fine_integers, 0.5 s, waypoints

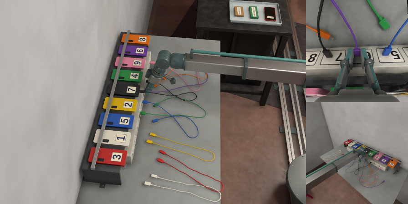R 1078 -73 49, 34 0 -94, 1 100 0, 17. Base. Camera 903 1226 1434, 8 -66 -75, -99 -11 0
107774,-7329,4856,96,27960,46,1722,0,0,0

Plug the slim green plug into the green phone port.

107153,-7270,5616,94,27993,55,2503,2,-22,-2
